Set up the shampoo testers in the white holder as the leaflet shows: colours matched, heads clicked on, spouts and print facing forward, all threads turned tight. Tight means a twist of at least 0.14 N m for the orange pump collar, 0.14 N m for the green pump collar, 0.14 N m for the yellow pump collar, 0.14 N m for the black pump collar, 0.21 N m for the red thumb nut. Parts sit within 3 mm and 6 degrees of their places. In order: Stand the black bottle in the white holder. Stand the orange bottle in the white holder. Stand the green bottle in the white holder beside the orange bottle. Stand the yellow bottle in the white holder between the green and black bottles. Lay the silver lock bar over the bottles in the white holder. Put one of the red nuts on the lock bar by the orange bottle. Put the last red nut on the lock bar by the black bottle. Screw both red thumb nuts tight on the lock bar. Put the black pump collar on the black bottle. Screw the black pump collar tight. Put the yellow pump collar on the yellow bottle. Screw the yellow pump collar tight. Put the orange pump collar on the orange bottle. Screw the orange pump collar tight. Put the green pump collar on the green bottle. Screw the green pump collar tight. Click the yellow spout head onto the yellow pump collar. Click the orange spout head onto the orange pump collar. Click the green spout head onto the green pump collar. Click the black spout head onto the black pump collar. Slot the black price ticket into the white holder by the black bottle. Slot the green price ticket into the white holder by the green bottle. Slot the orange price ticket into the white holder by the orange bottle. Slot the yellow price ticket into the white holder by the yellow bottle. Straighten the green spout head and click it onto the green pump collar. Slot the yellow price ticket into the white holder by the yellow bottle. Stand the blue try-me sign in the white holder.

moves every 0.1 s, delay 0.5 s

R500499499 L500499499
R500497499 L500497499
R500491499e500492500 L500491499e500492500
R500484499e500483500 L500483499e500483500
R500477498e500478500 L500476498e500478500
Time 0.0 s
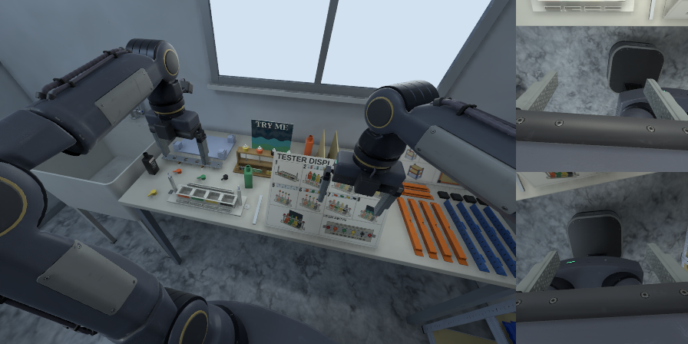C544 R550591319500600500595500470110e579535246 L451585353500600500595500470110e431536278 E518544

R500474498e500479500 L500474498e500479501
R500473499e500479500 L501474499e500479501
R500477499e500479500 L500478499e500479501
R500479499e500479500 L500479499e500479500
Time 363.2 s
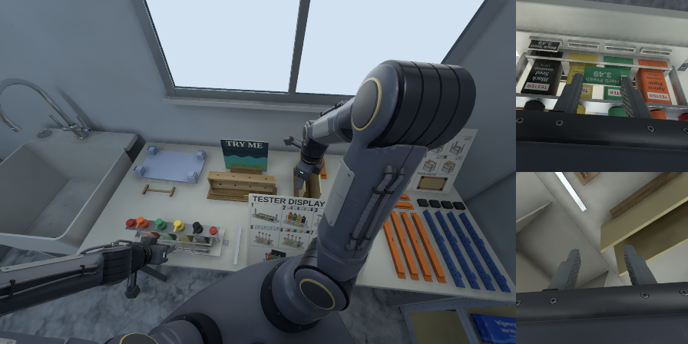C552 R540648356500600500557500582055e542533302 L417679308504589545400500509047e375568248 E475552

hold
hold
L501500499
L501502500
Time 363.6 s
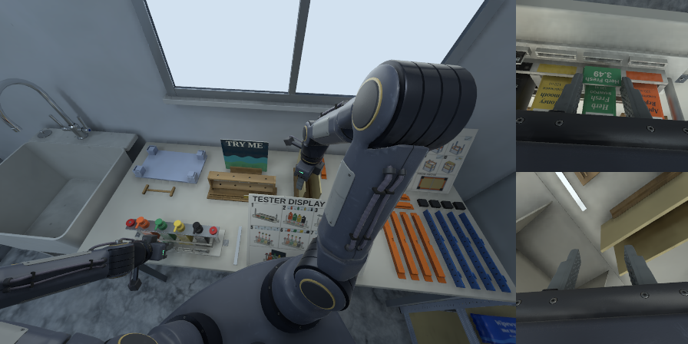C552 R540648356500600500557500582055e542533302 L413685311504589545400500509047e372574250 E475552

L501504501
L501505501
L501505500
L500505499
L500505499
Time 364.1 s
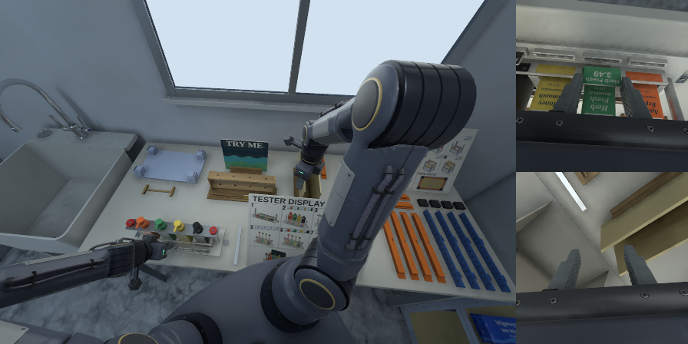C552 R540648356500600500557500582055e542533302 L413686311504589545400500509047e372575251 E475552

L500505499
L500505499
L500505499
L500504499
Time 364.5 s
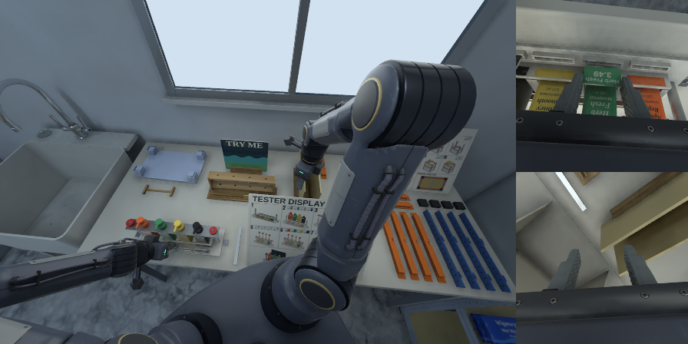C552 R540648356500600500557500582055e542533302 L413688312504589545400500509047e370578252 E475552

L500503499
hold
hold
hold
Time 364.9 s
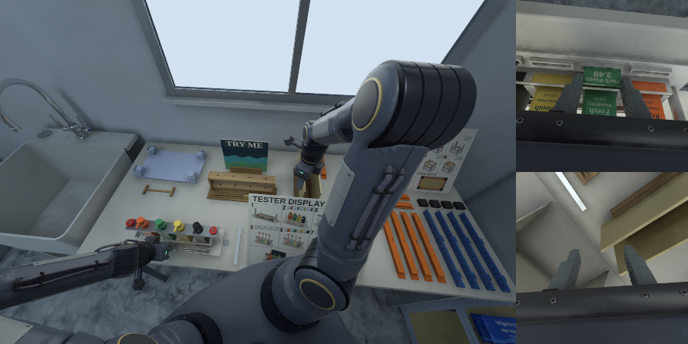C552 R540648356500600500557500582055e542533302 L413691312504589545400500509047e369581252 E475552

hold
hold
hold
hold
L500499500500500500510
L500499500500500500508
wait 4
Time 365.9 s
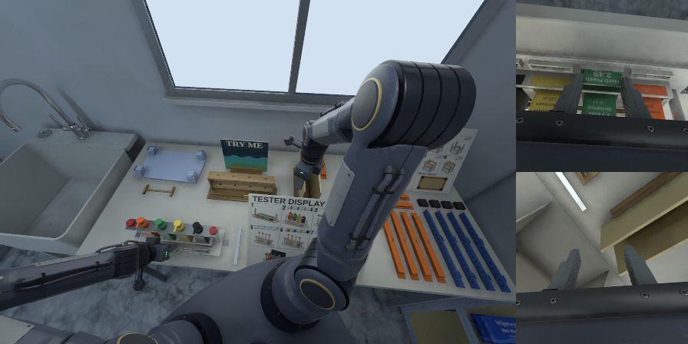C552 R540648356500600500557500582055e542533302 L413691311504589545400500509047e369582252 E475552

hold
L501500499
hold
L502500499
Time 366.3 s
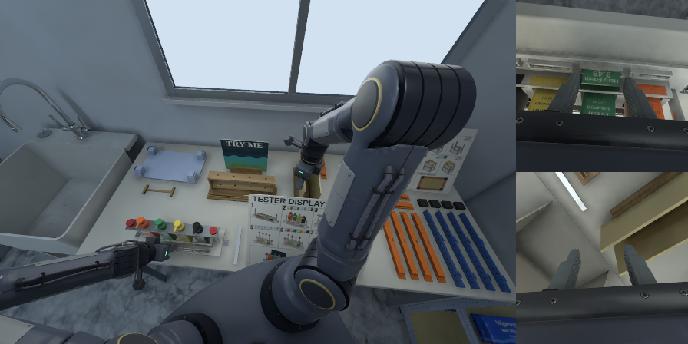C552 R540648356500600500557500582055e542533302 L413691312504589545400500509055e369581252 E475552

hold
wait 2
R498498501500492500500 L500493496
R495497503499483499500 L499485493
R491496505499474498500 L498473489
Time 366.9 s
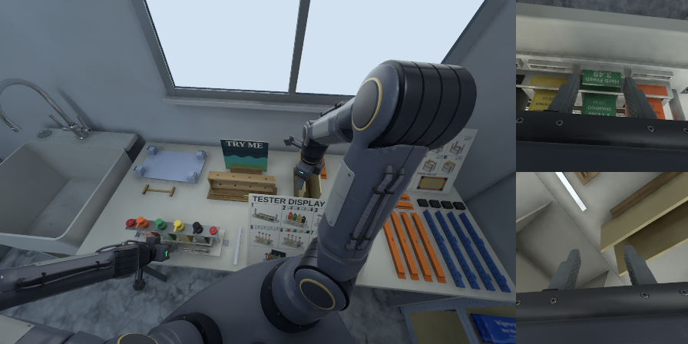C552 R540648356500600500557500582055e542533302 L413692312504589545400500509055e369582252 E475552

R488496507499466497500 L497462487500499500500
R487495507500463497500 L495453488500496500500
R488495508500462497500 L494449489499490500500
R487495509500462497500 L493455491497478500500
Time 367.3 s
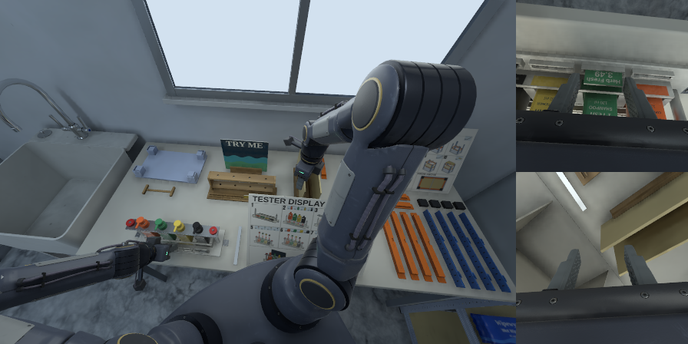C552 R540648357500600500551500586055e542533302 L413690311504589545400500509055e370578250 E475552

R487495509501462497500 L493465492496467500500
R487495509501463497500 L493477493495462499500
R486495509502462497500e497500501 L494483492495461498500
R486495509502463497500 L495488493496461497500
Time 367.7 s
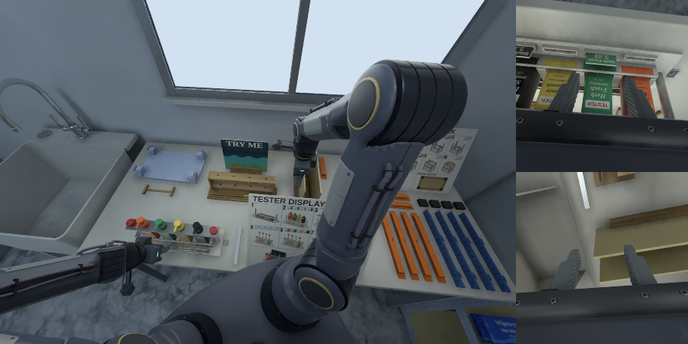C552 R535646360505600500505500600055e542534304 L411673306502589545400500505055e385554242 E475552

R486495509502463498500 L496490493496460497500
R489496507502471498500 L497492493496461496500
R492497505502479499500 L498493493497461496500
R496498502501488500500 L498495493498461495500e497504510
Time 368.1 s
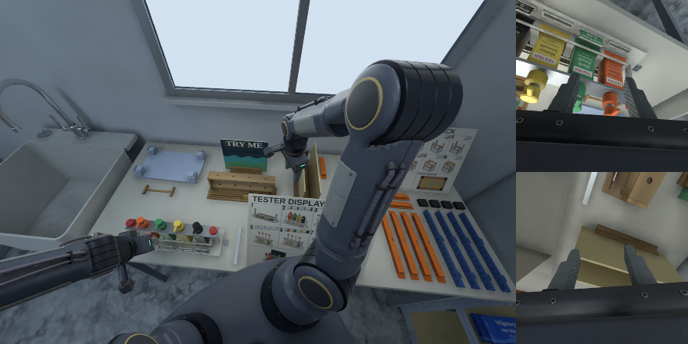C552 R529645364508600504452500587055e541534305 L408660303484592536409500459055e398543240 E475552

R499499500 L499496494498461495500e496504509
R500499499 L499496494499460495500e497504508
L500496494499460495500
L500497495500461495500
